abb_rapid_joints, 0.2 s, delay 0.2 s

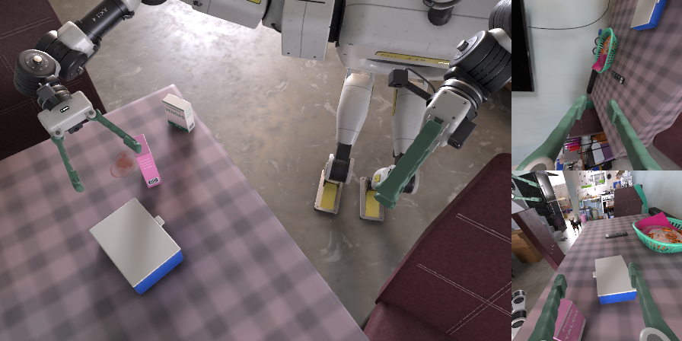R joints 21 109 -8 66 34 72 -68, 637 -625 175, 53 76 -37, 82 -58 -1, 124. L joints 170 10 -88 100 -62 -23 65, 694 -102 344, 81 -45 -37, -32 18 -93, 42. Torso joints 197. Camera 1040 -232 880, -54 -11 -84, -20 98 0
T_ROB_R: MoveAbsJ [20.8,108.7,-7.7,66.3,33.7,72.5,-68.0], vmax, fine, tool0;
T_ROB_R: g_MoveTo 124.0;
T_ROB_L: MoveAbsJ [169.6,9.9,-87.7,99.7,-62.4,-23.4,65.5], vmax, fine, tool0;
T_ROB_L: g_MoveTo 42.2;
Set_torso [197.1];

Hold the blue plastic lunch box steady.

T_ROB_R: MoveAbsJ [21.9,108.6,-8.5,66.6,33.7,72.5,-68.0], vmax, fine, tool0;
T_ROB_L: MoveAbsJ [169.9,9.9,-86.6,99.3,-63.5,-23.2,65.2], vmax, fine, tool0;
Set_torso [190.5];
